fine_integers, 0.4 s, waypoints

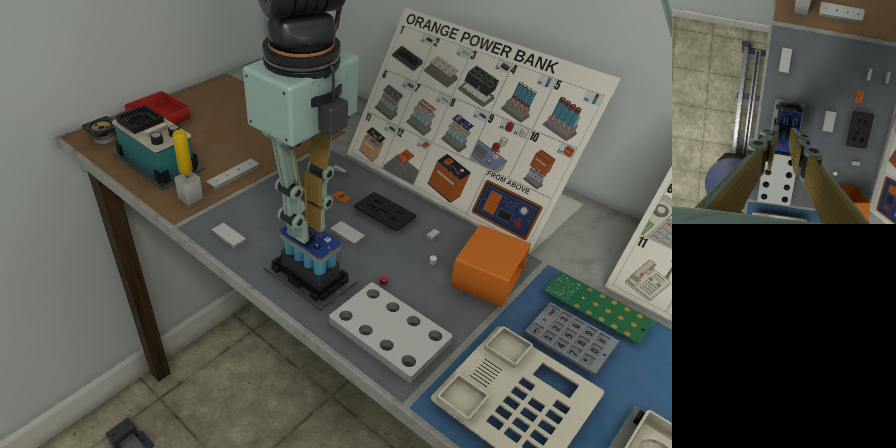R 727 -327 121, 0 -1 -100, 2 -100 1, 22. Camera 261 115 643, 52 -57 -64, -73 -69 1
72651,-32731,12084,31359,284,37,2211

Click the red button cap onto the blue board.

70503,-34818,14017,30975,5290,-17,2214
